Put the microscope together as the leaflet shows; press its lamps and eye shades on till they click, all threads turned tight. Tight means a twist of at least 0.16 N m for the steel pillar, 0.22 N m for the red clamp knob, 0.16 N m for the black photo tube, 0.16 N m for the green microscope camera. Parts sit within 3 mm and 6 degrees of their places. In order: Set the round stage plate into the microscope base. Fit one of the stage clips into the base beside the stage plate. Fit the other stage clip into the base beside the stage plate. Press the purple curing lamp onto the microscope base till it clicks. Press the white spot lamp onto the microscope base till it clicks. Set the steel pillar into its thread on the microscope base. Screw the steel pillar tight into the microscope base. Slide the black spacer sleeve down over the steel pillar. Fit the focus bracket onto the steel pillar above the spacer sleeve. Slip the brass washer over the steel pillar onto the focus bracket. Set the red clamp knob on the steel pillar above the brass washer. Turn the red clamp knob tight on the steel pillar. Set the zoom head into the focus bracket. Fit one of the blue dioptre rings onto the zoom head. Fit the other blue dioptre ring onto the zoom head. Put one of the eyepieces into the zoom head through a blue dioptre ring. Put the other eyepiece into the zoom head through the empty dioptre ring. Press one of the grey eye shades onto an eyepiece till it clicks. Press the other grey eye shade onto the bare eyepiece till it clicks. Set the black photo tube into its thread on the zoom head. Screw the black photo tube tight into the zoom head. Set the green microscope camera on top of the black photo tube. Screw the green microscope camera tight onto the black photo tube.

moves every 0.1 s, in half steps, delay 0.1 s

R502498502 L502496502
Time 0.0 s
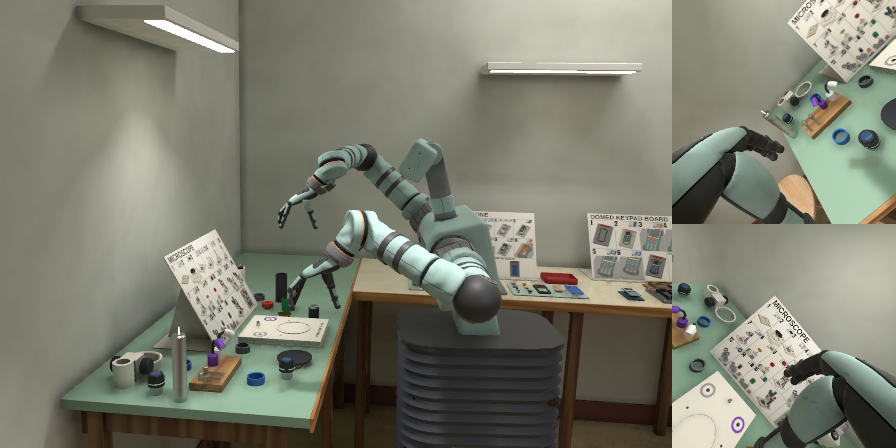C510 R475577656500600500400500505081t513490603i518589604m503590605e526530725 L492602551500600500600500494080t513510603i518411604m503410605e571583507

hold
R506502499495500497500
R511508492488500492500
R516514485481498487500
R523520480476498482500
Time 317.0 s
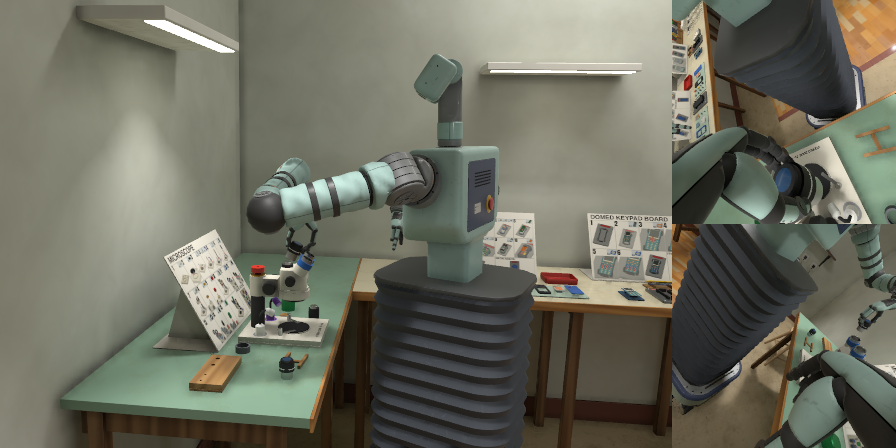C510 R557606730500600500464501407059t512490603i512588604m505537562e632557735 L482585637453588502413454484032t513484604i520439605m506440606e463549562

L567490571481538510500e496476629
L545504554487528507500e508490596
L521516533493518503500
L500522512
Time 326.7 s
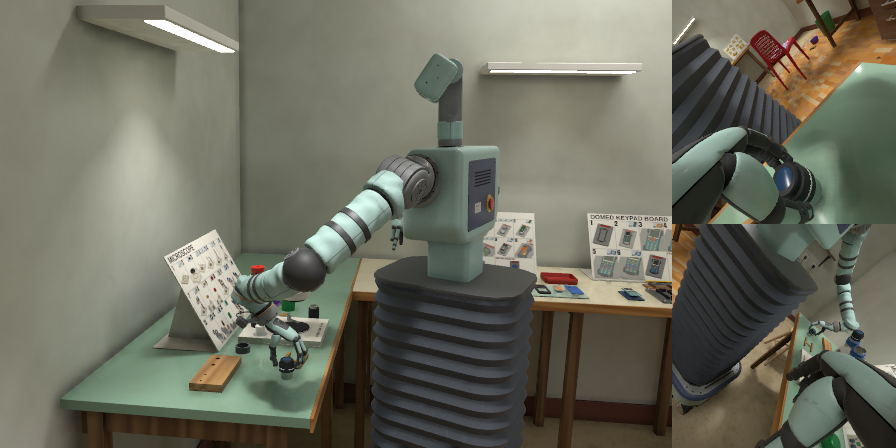C510 R557606730500600500464500407059t512490603i512588604m505537562e632557735 L473651582501600500401501511038t512487605i520436605m505436606e487578534

Lt500496500i500505500m500506500
Lt500501500i500505500m500501499
Lt500498500i499501500m500502499
Lt501490498i499503499m500504498
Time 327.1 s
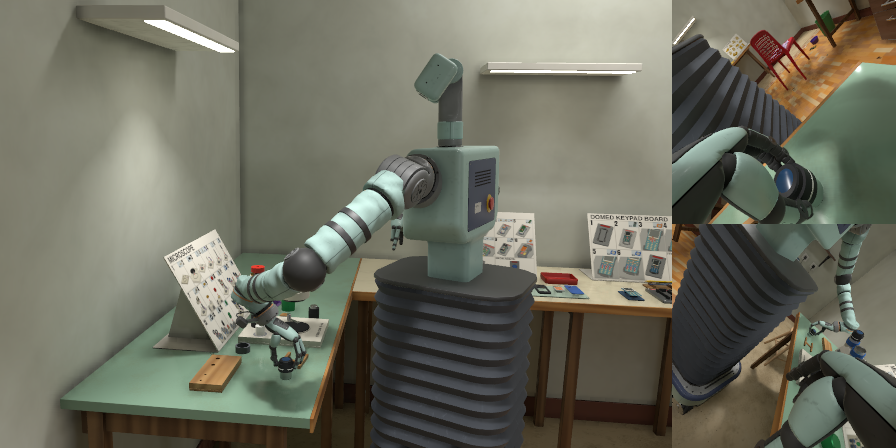C510 R557606730500600500464500407059t512490603i512588604m505537562e632557735 L473651582501600500401501511035t512487605i520439606m505439605e487578534

Lt501483497i499505499m500507498
Lt501482496i499507498m500508497
Li499509498m499509497
L502494500
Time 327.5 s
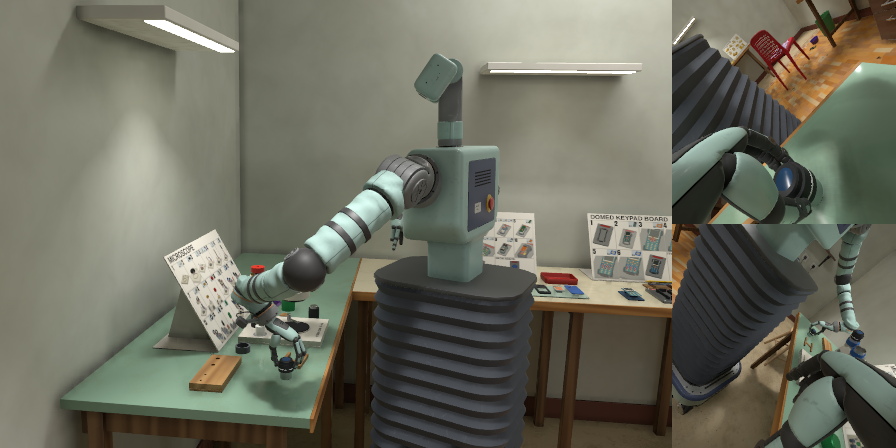C510 R557606730500600500464500407059t512490603i512588604m505537562e632557735 L473651582501600500401501511032t513484604i520439605m505440605e487578534

L502478498
L500462498m500509498
L500460500
L502466500
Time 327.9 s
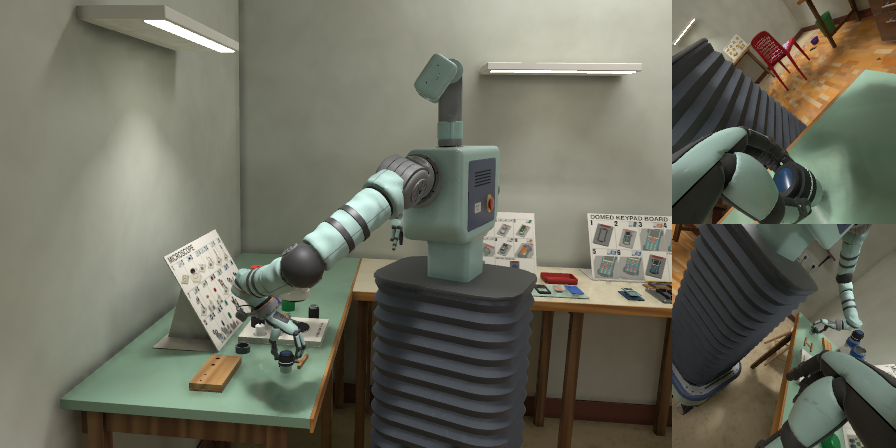C510 R557606730500600500464500407059t512490603i512588604m505537562e632557735 L473645582500600500401500511032t513484604i520439605m505440605e485574531

L502478498
hold
hold
hold
L502472500500500502500
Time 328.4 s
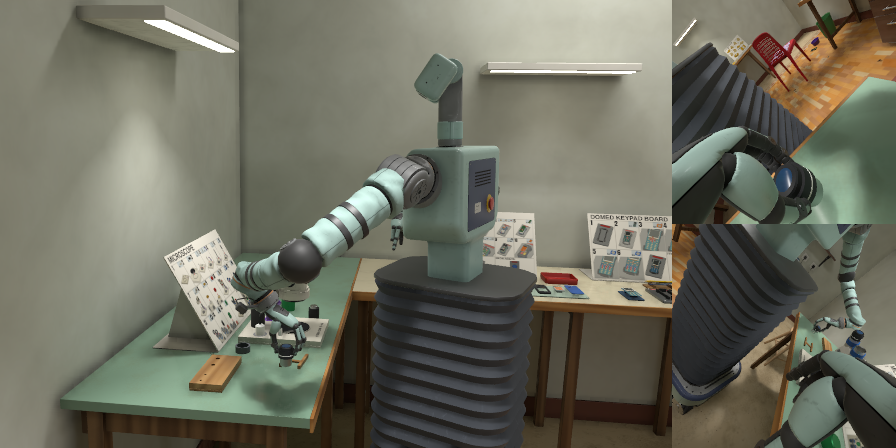C510 R557606730500600500464500407059t512490603i512588604m505537562e632557735 L473642582501600500401501511032t513484604i520439605m505440605e485573531

L502442502501500506500
L505416505502498508500
L508400511502498508500
L510390520500498510500
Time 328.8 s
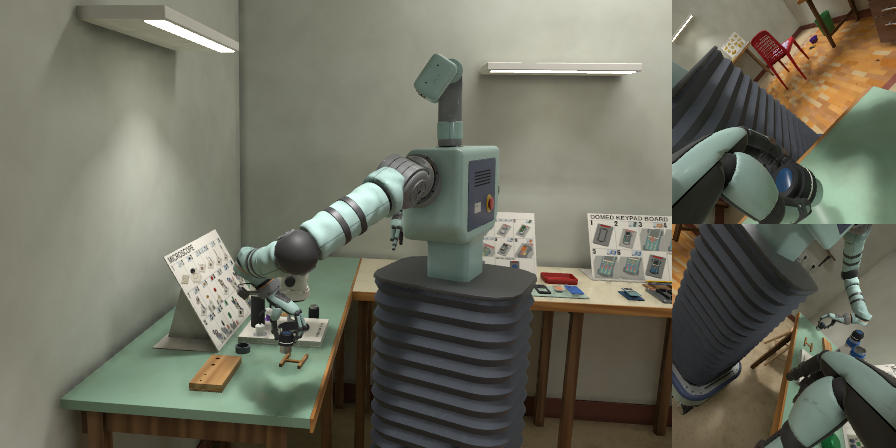C510 R557606730500600500464500407059t512490603i512588604m505537562e632557735 L474628583495600501401495510032t513485604i520439605m505440605e482562525

L512388530500500512500e477444498
L518390541500500512500
L522394553500498512500
L527402564502498512500
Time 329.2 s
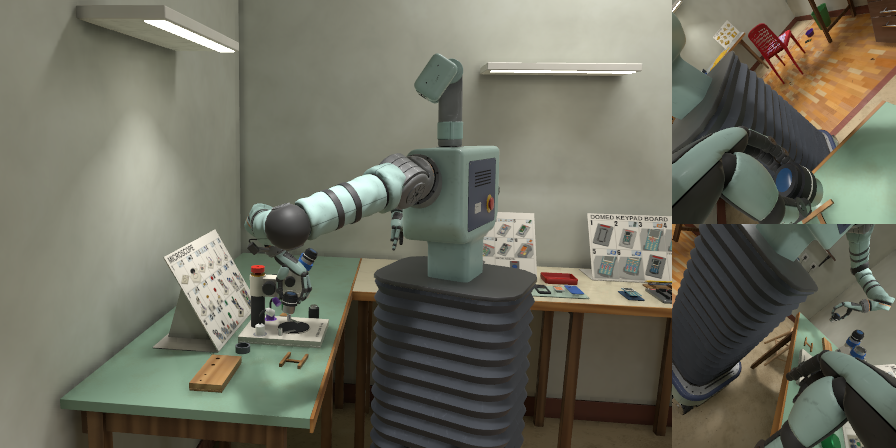C510 R557606730500600500464500407059t512490603i512588604m505537562e632557735 L477604591485599501402485510032t513485604i520439605m505440605e476549528

L530412574503498514500
L535422585501498514500
L536430593501498516500
L537442599503498516500
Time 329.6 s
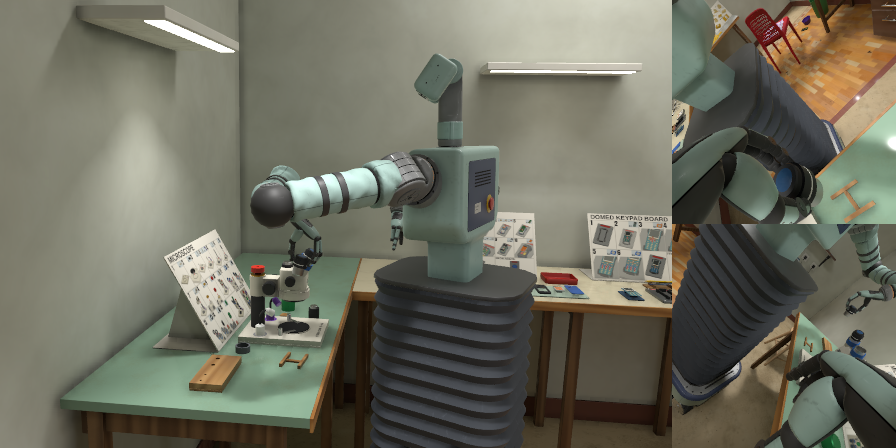C510 R557606730500600500464501407059t512490603i512588604m505537562e632557735 L483586608473596501404473508032t513485604i520439605m505440605e466542545

L538452603503498514500e470488620
L537464607503498514500e480488628
L536474611505500515500e493482632
L534484614505500515500e505488629
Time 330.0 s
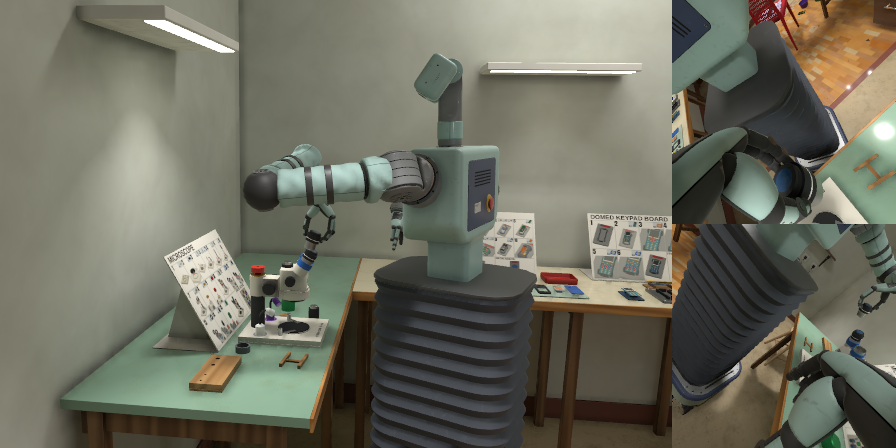C510 R557606730500600500464501407059t512490603i512588604m505537562e632557735 L490577632462593501408462507032t513485604i520439605m505440605e461538572

L528496613505498513500
L516518603504498511500
L504534587504500509500
L491542557503500507500t500483497
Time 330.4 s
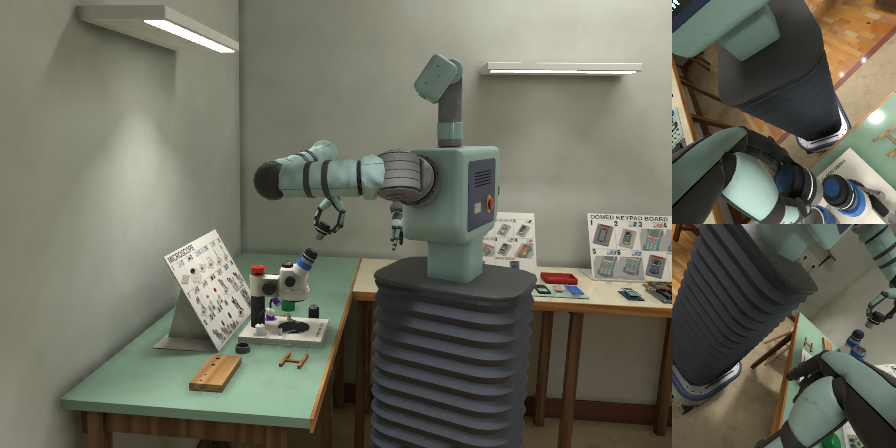C510 R557606731500600500464500407059t512490603i512588604m505537562e632557735 L494580658453588502412453505032t513484604i520439605m505440605e466539596

L481546528503500507500
L481538510
L486526501
L491514498
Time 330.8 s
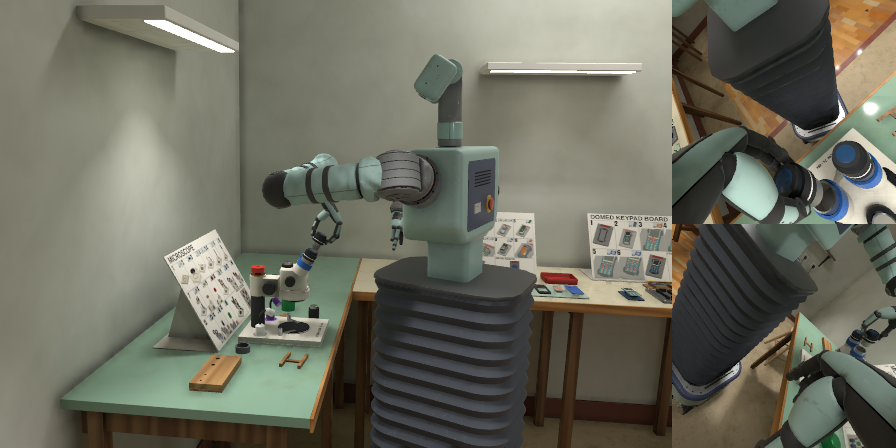C510 R557606730500600500464500407059t512490603i512588604m505537562e632557735 L491588662450587502413450505032t512485604i520439605m505440606e468546598

hold
hold
hold
hold
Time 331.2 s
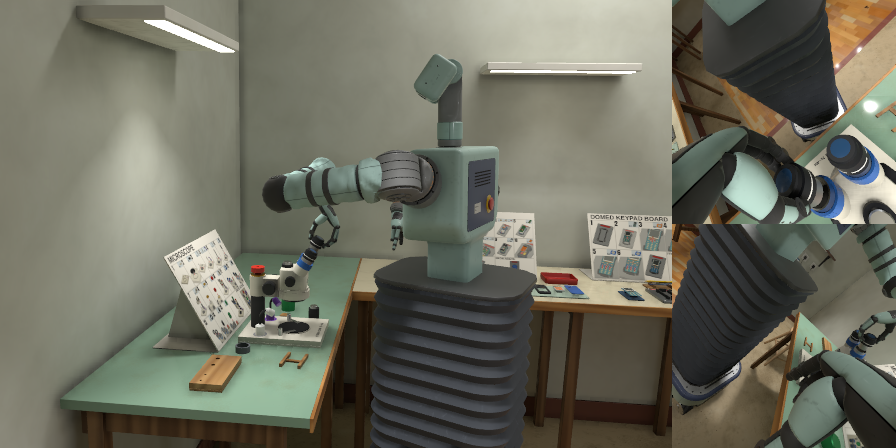C510 R557606730500600500464500407059t512490603i512588604m505537562e632557735 L490589663450587503414450505032t512485604i520439605m505440606e468546597

hold
hold
L501496494
hold
hold
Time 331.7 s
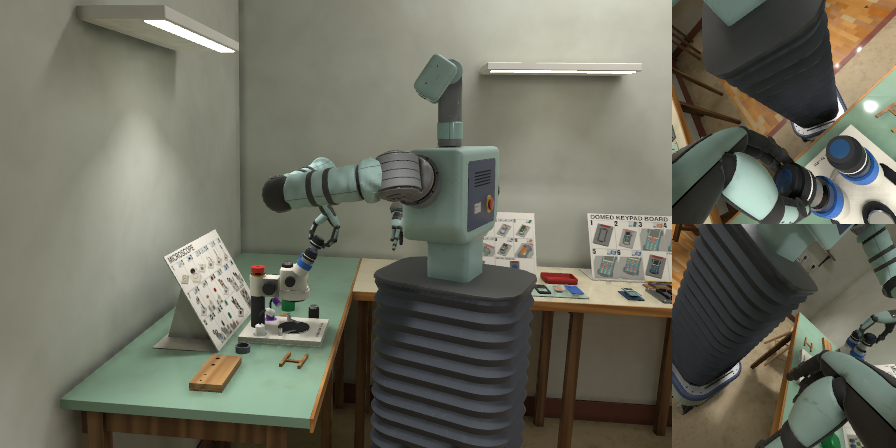C510 R557606730500600500464500407059t512490603i512588604m505537562e632557735 L490589662450587503414450505032t512485604i520439605m505440606e468546597

hold
L500500498
L497502496502500500500
L495504497e504516497
L495506497
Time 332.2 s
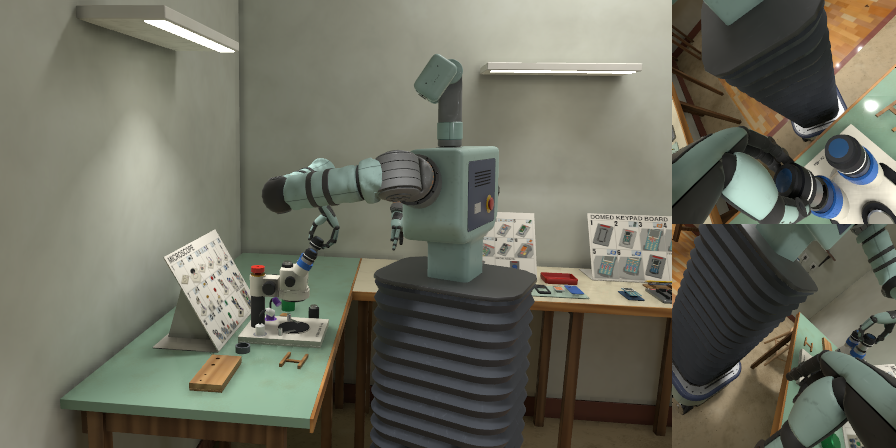C510 R557606730500600500464500407059t512490603i512588604m505537562e632557735 L489590662450587503413450504032t512485604i520439605m505440606e468548596

L495506497
L497506496
L498506498
L496506499
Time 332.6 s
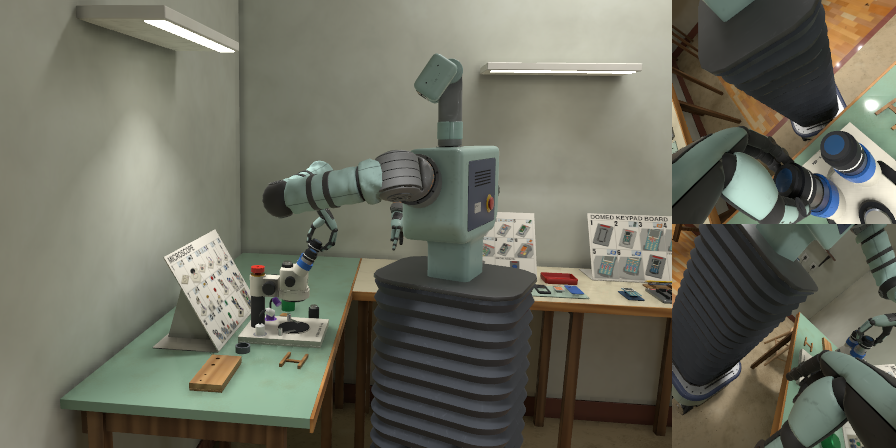C510 R557606730500600500464500407059t512490603i512588604m505537562e632557735 L488592662450587504413450504032t512484604i520439605m505440606e468550596

L495506497
L495506497
L495506497
L495506497
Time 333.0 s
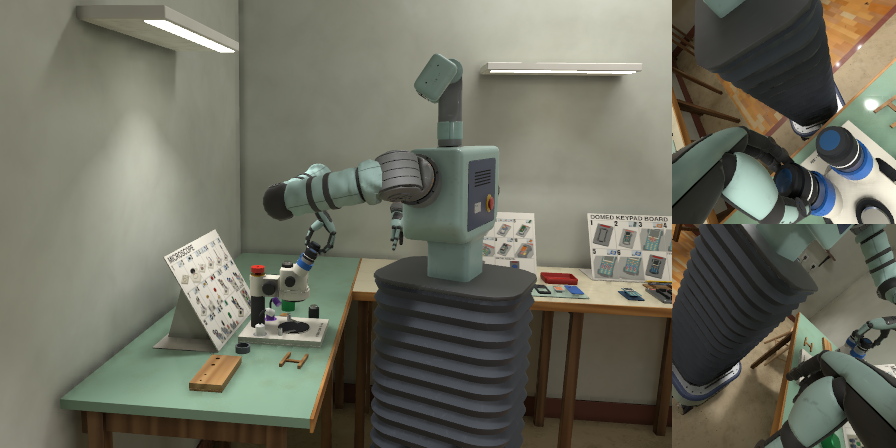C510 R557606730500600500464500407059t512490603i512588604m505537562e632557735 L487594662450587503413450504032t512484604i520439605m505440606e469551596

L495506497
L497506496
L498504498
hold
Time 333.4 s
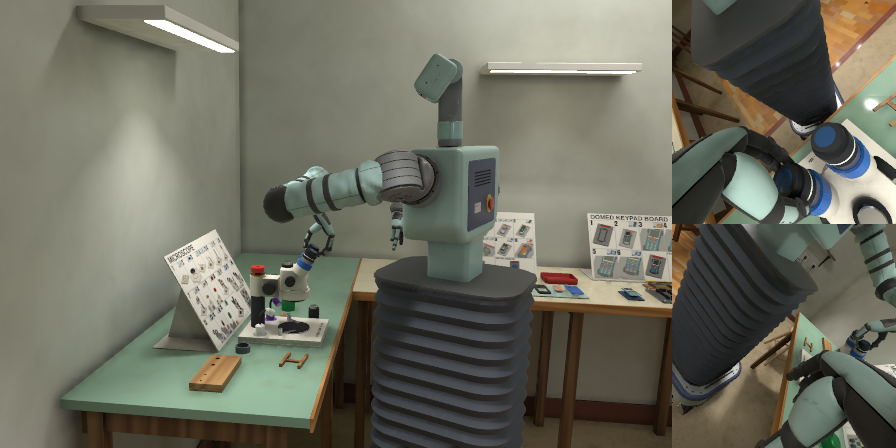C510 R557606730500600500464500407059t512490603i512588604m505537562e632557735 L486596662450587504413450504032t512485604i520440605m505440605e469553595

L501496496
hold
L500498498
hold
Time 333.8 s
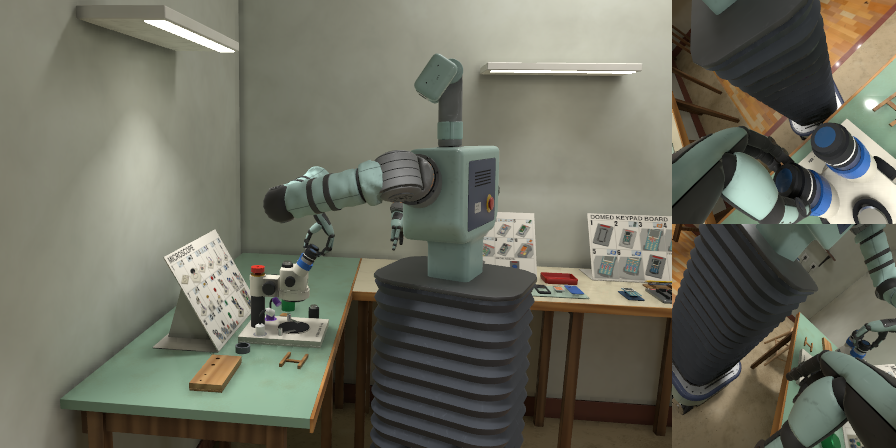C510 R557606730500600500464500407059t512490603i512588604m505537562e632557735 L486596662450587504413450504032t512485604i520440605m505440605e469552595

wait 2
Lt501487498i500506499m500506498
Lt500496500i500502500m500502500
Lt500501500i500499500m500499500
Lt500501500m500499500
Lt500502500i500498500m500498500
Lt500502500i500498500m500498500
Lt500505500i500494500m500493500
Lt501503500
hold
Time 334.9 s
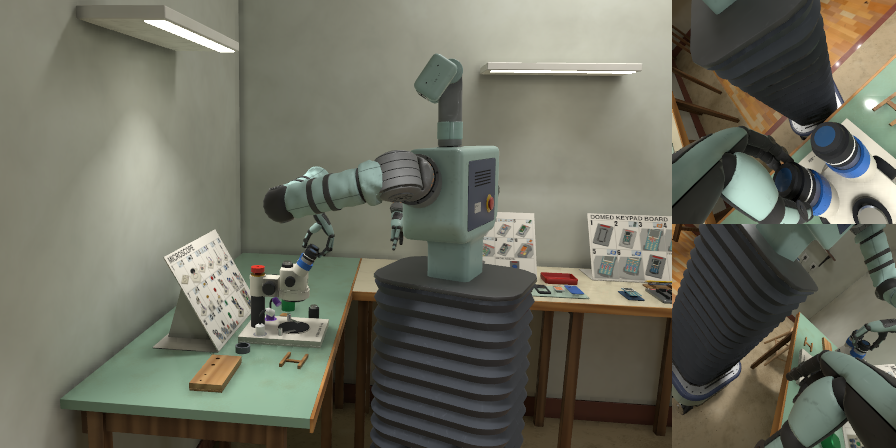C510 R557606730500600500464500407059t512490603i512588604m505537562e632557735 L486596662450587504413450504044t512490605i520433605m505433606e469553595

hold
L502496498
L506488497
L509482496
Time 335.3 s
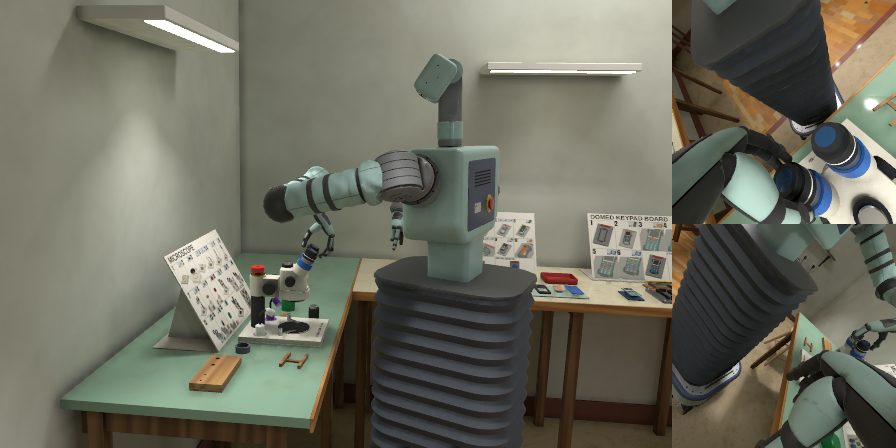C510 R557606730500600500464500407059t512490603i512588604m505537562e632557735 L487595662450587504413450504046t512490605i520432605m505431606e469552595

L513476495
L515472495
L516468497
L516466497
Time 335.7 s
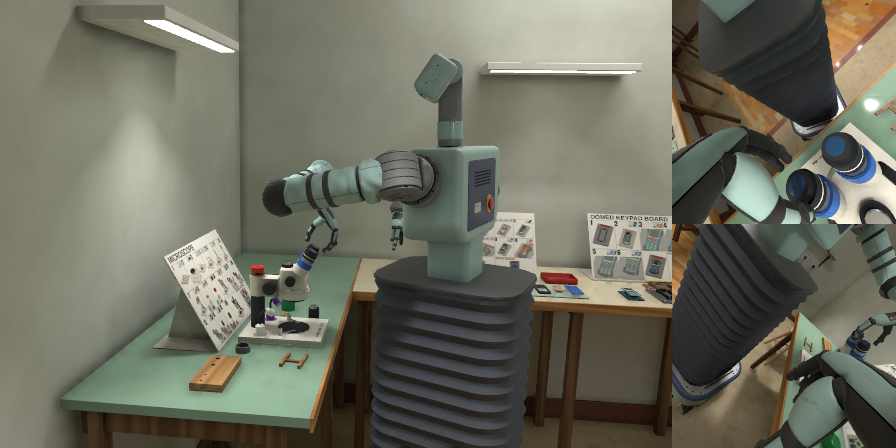C510 R557606730500600500464500407059t512490603i512588604m505537562e632557735 L490590662450587504413450504046t512490605i520432605m505431606e468547597

L511458496
L507454497
L506460497
L504470497
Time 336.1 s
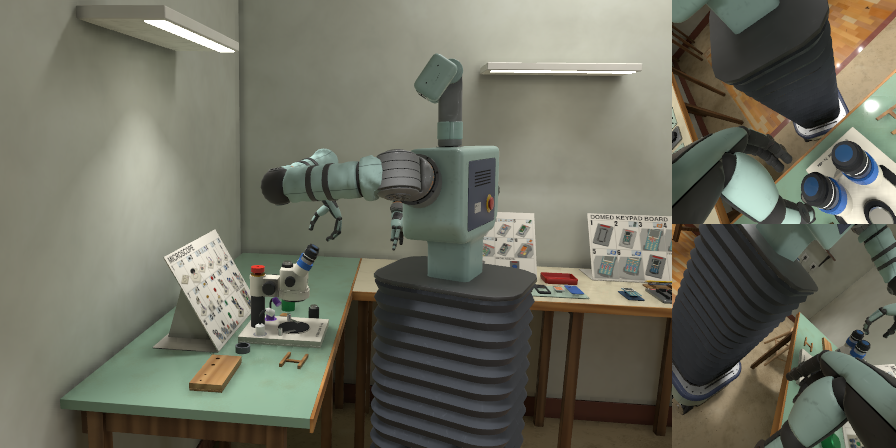C510 R557606730500600500464500407059t512490603i512588604m505537562e632557735 L492581662450587504413450504046t512490605i520432605m505431606e467540598

L500482498
hold
L501498496
L501498496
B500499501
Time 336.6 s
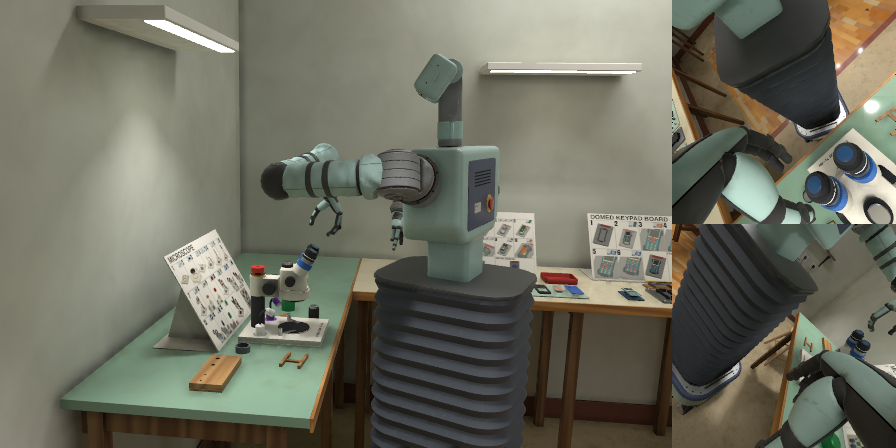C510 R557606730500600500464500407059t512490603i512588604m505537562e632557735 L492579662450587504413450504046t512490605i520432605m505431606e467539598

B501496507
B502488518
B504479531
B506472543
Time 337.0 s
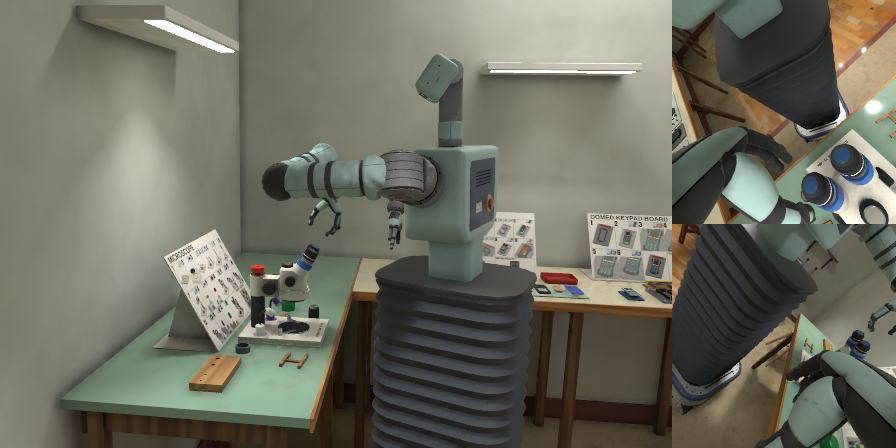C510 R552605733500600501469501405059t512490603i512588604m505537562e627557743 L490579661450587501413450499046t512490605i520432605m505431606e470539597

B508465553
B509460562
B510456568
B511453572
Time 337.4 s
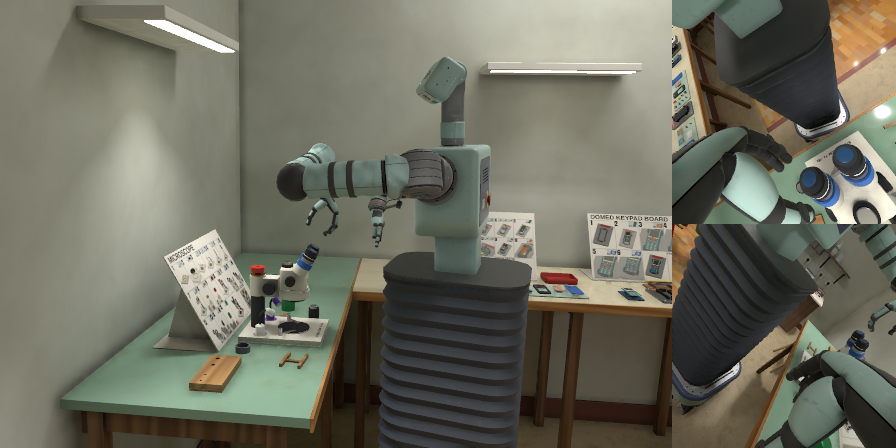C510 R536606745500600500487500401059t512490603i512588604m505537562e607557767 L489579663451587492415450484046t512490605i520432605m505431606e480539595

B512452574
B512452573
B511454570
B510459564
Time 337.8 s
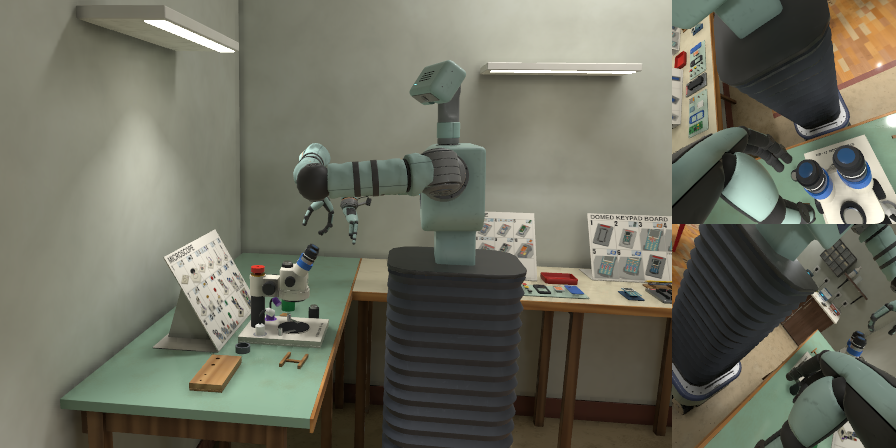C510 R513606754500600500510500400059t512490603i512588604m505537562e578557791 L485579663454587481421450465046t512490605i520432605m505431606e492539594

B508464556
B506470546
B505477535
B503485523
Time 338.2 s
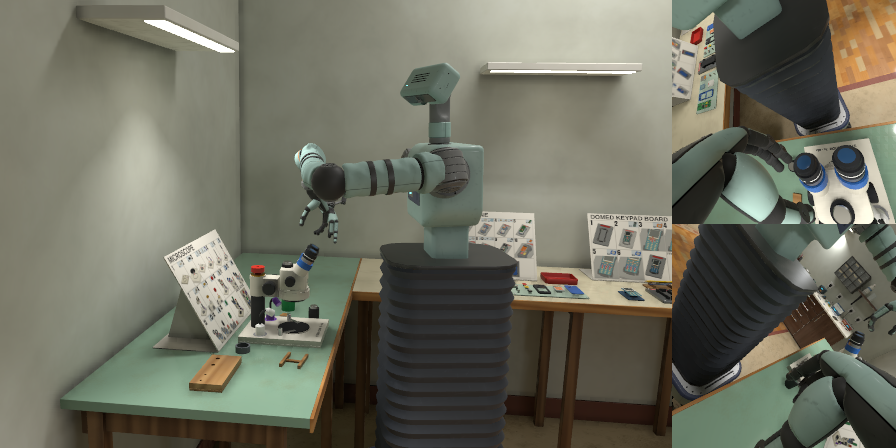C510 R497606756500600500524500403059t512490603i512588604m505537562e556557803 L483579663457587474427450454046t512490605i520432605m505431606e500539595

hold
hold
hold
hold
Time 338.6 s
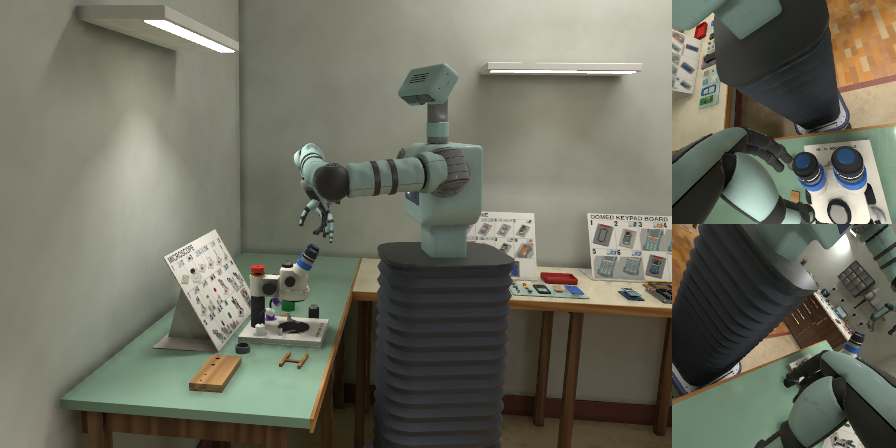C510 R496606755500600501526501403059t512490603i512588604m505537562e554556804 L483579662458587474427450453046t512490605i520432605m505431606e501539595

hold
hold
L486488487504492500500t500504500i500495500m500496500
L468480465511482501500t500505500i500494500m500495500
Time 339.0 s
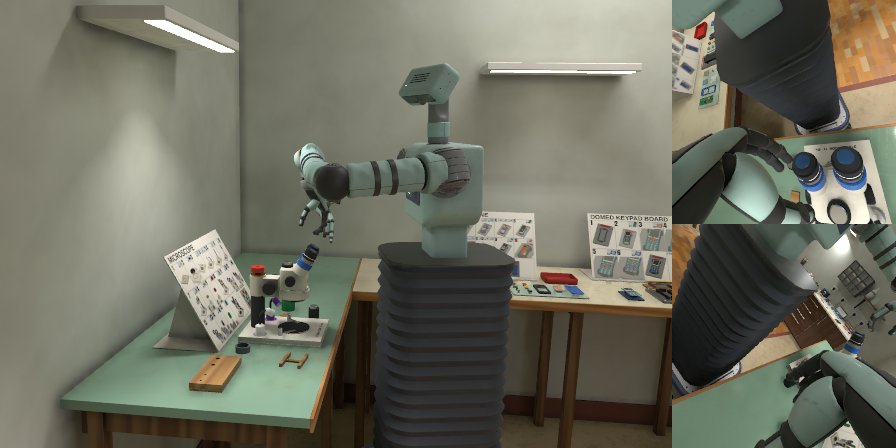C510 R496606756500600500526500403059t512490603i512588604m505537562e554557804 L481578660459587474430451448050t512492605i520430605m505429606e501538594

L445492443520470500500
L426508428526458501500
L421524423528448502500
L423536429529444500500
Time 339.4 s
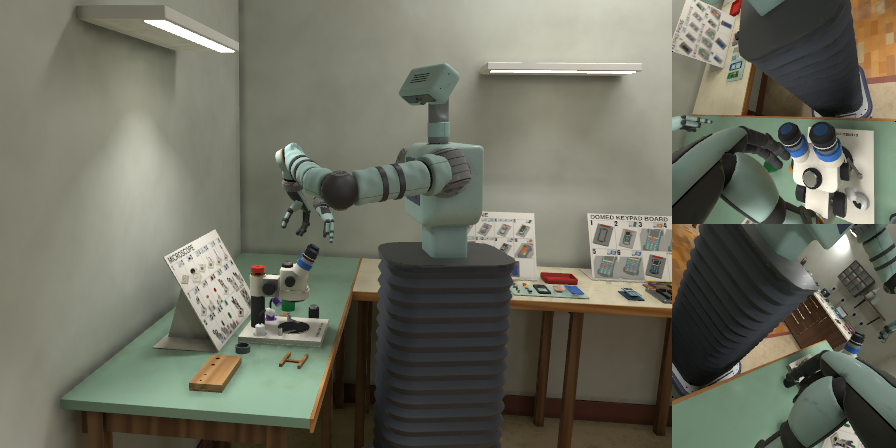C510 R496606756500600500526500403059t512490603i512588604m505537562e554557804 L467580647466591478448462423056t512495605i520426605m505426606e507545582

L429546436529442500500
L437552442527440499500
L445558448525440498500e533560482
L450566452523440498500
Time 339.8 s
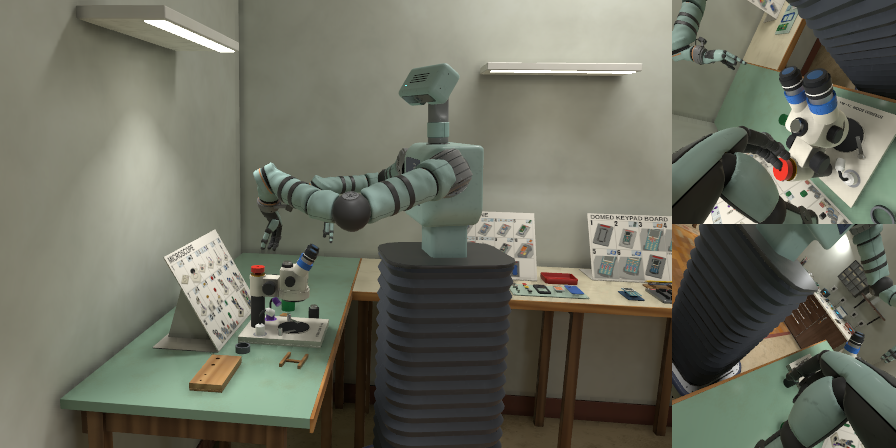C510 R496606756500600500525500403059t512490603i512588604m505537562e554557804 L451594633478597485494484402056t512495605i520426605m505426606e514557576

L456574457521438497500
L462580463520438496500
L468588470518438495500
L474594475516438494500
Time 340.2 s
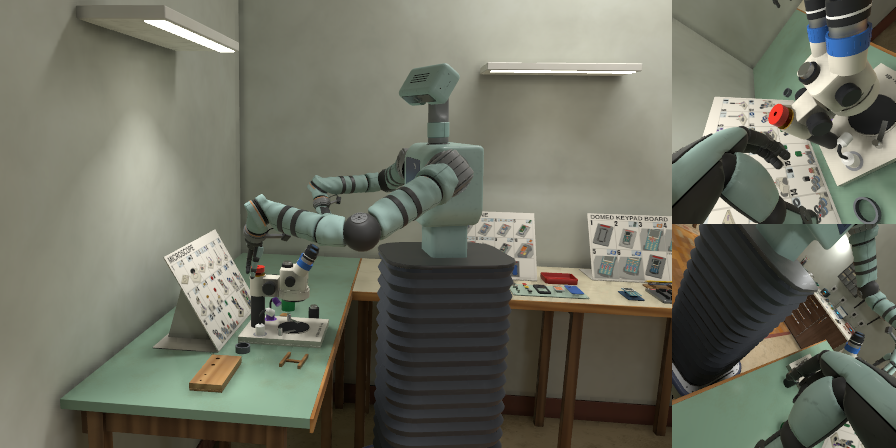C510 R496606756500600500526500403059t512490603i512588604m505537562e554557804 L443611626488599491534496406056t512495605i520426605m505426606e519568576

L480602482514438493500
L484606486514440493500
L491596491510450493500
L497580496507462494500
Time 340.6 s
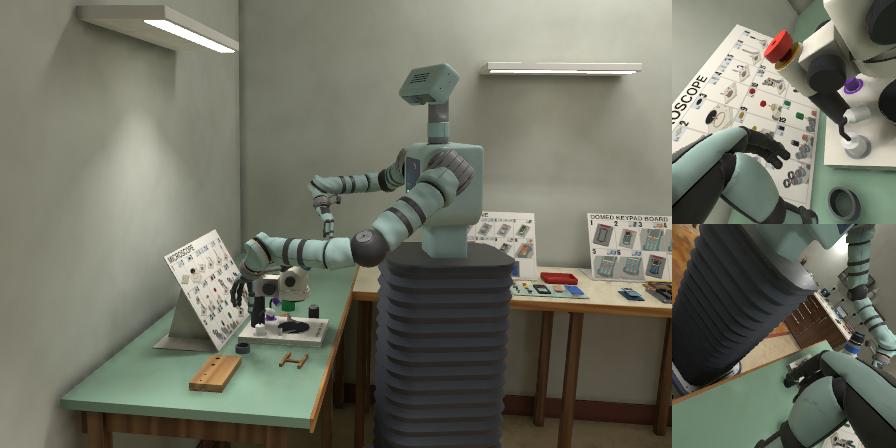C510 R496606756500600500526500403059t512490603i512588604m505537562e554557804 L440633623497600498570500429056t512495605i520426605m505426606e523578581

L501564498504472495500
L500548500504480497500
L501524503500490500500
L502506501
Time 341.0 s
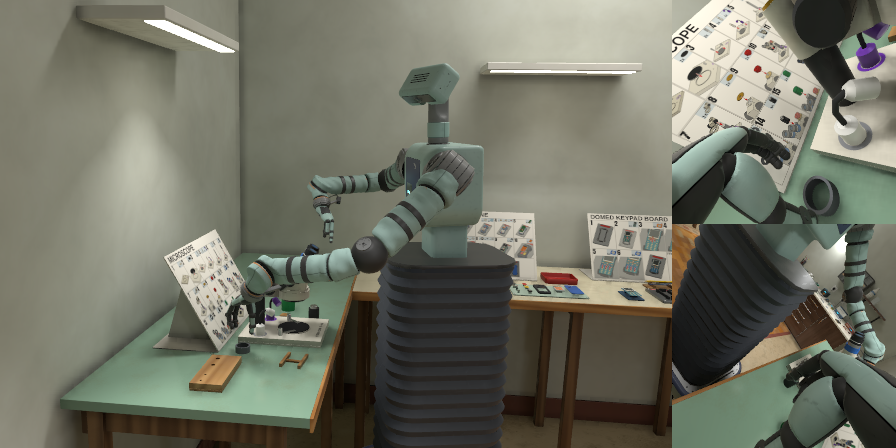C510 R496606756500600500526500403059t512490603i512588604m505537562e554557804 L439644623500600500581500441056t512495605i520426605m505426606e524581586

hold
hold
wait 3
L502496501
hold
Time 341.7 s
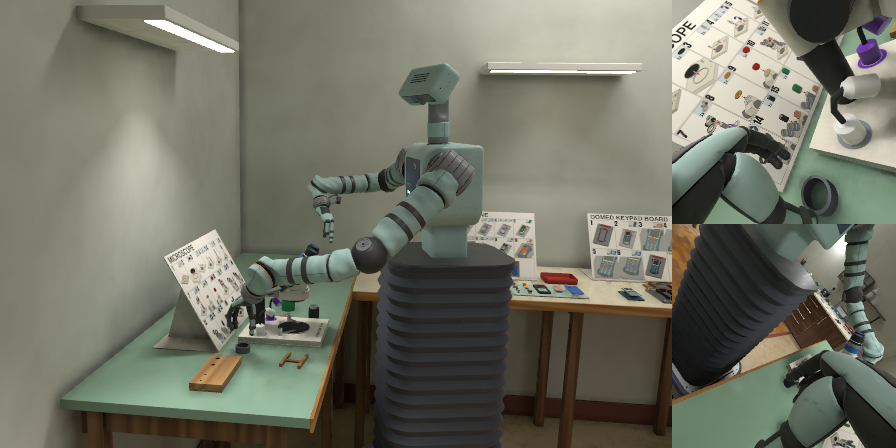C510 R496606756500600500526500403059t512490603i512588604m505537562e554557804 L439644623500600499580499441056t512495605i520426605m505426606e524582586

hold
hold
L504514497502498501500
L504534495503498499500
L503538495
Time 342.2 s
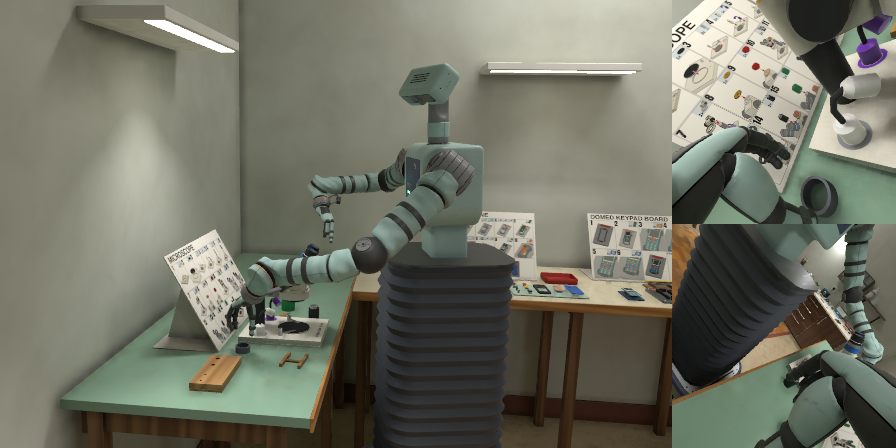C510 R496606756500600500526500403059t512490603i512588604m505537562e554557804 L439647623500600500581500441056t512495605i520426605m505426606e524583588

L502536496
L504532497
L503526499
L502514501
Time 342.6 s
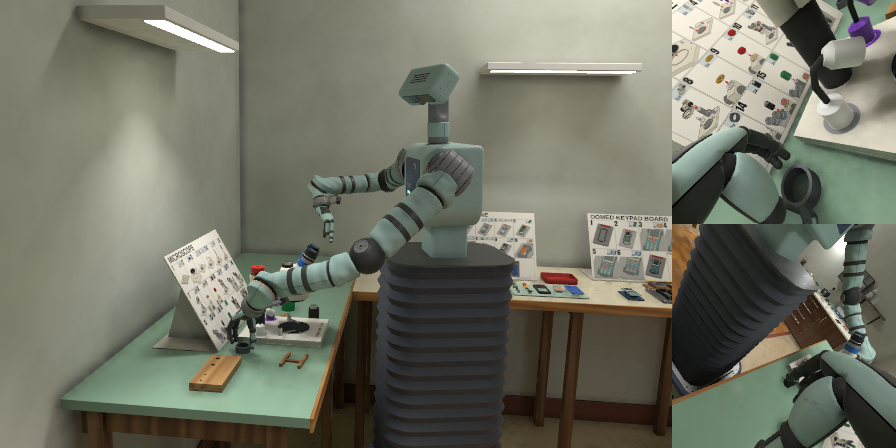C510 R496606756500600500526500403059t512490603i512588604m505537562e554557804 L439656623501600501581500441056t512495605i520426605m505426606e522584594

hold
hold
Lt500498500i500503500m500503500
Lt500496500i500505500m500505500
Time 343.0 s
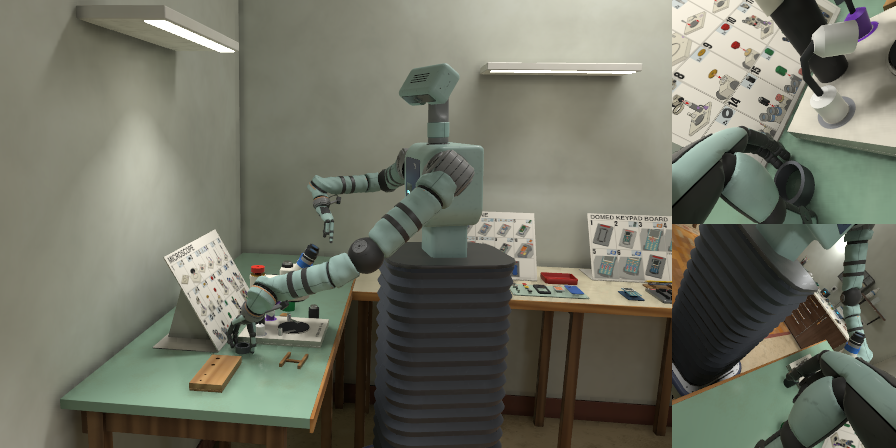C510 R496606756500600500526500403059t512490603i512588604m505537562e554557804 L439657623501600500581500441055t512495605i520427605m505427606e522584594

Li500505500
Lt500496500i500505500m500505500
Lt500497500i500505500m500506500
Lt500496500i500505500
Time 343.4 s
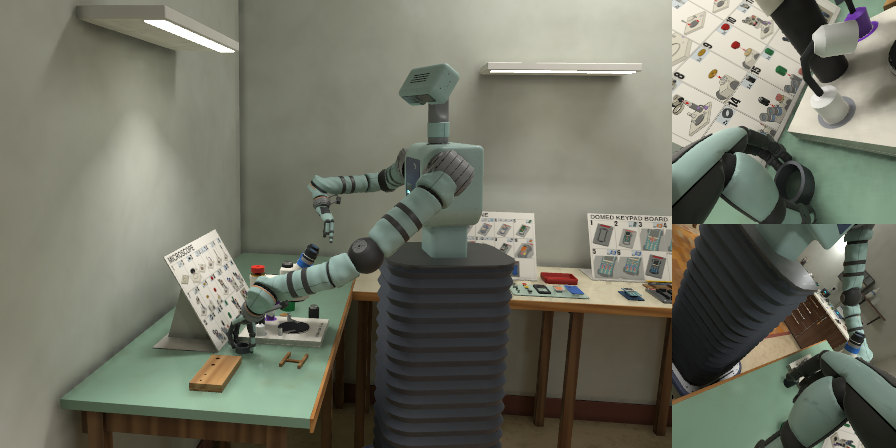C510 R496606756500600500526500403059t512490603i512588604m505537562e554557804 L439657623501600500581500441045t513491605i520433605m505433606e522584594

Lt500496500i500505500m500506500
Lt500496500i500505500m500506500
Lt500496500i500505500m500506500
Lt500501500i500505500m500501499
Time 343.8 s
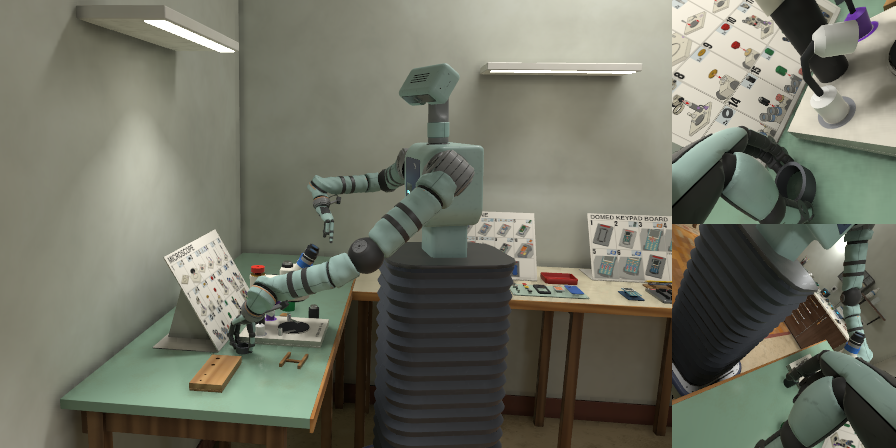C510 R496606756500600500526500403059t512490603i512588604m505537562e554557804 L439657623501600500581500441036t513488605i520439605m505439606e522584594

Lt500499500i499500500m500502499
Lt501486498i499505499m500507498
Lt502472493i499510497m500513495
Lt503464488i498516495m499517493
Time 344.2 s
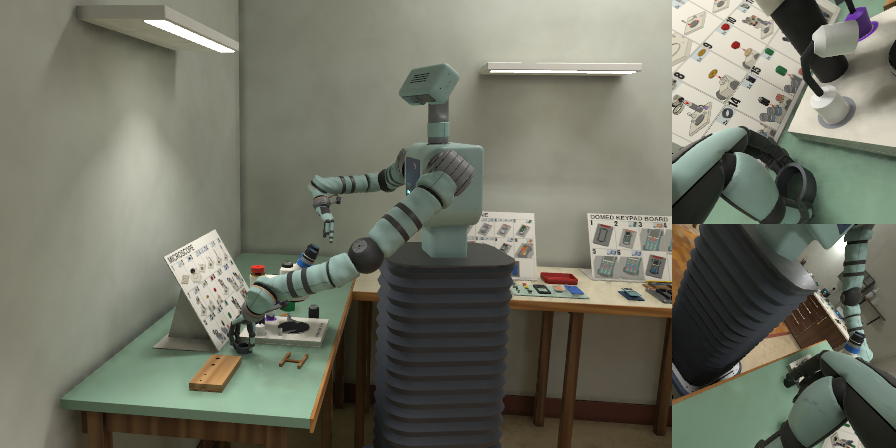C510 R496606756500600500526500403059t512490603i512588604m505537562e554557804 L439657623501600500581500441034t513486605i520440605m505440605e522584594

Lt503466489
Lt503466488i498517495m499519493
L503492499
L501478498t502466488
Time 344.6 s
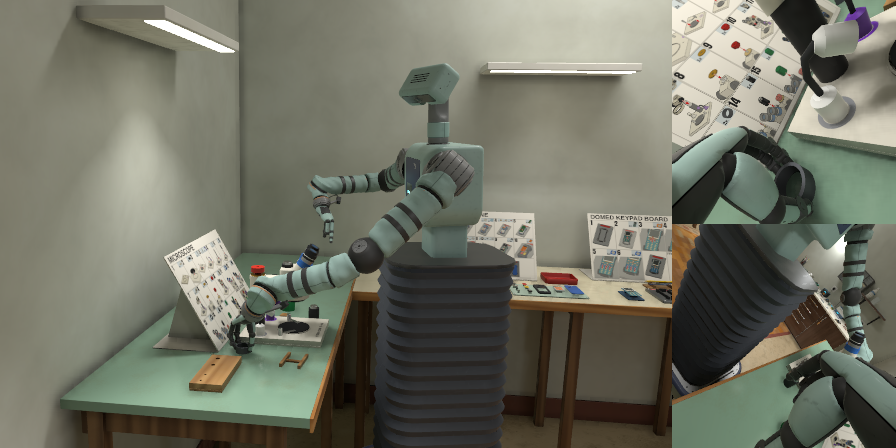C510 R496606756500600500526500403059t512490603i512588604m505537562e554557804 L439657623501600500581500441032t514485605i520441605m504440605e522584594

L502462496
L504458497
L503466499
L503480499
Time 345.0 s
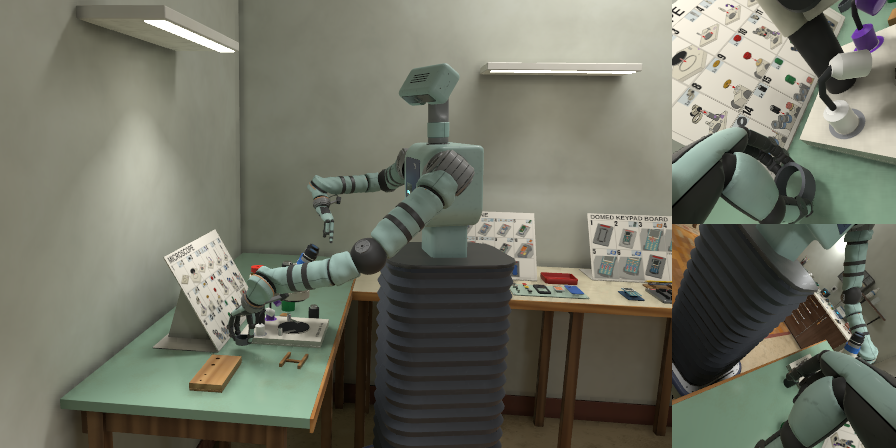C510 R496606756500600500526500403059t512490603i512588604m505537562e554557804 L439649623500600500581500441032t513485605i520441605m504440606e524583589

hold
L503496499
hold
L503492499
L503472499
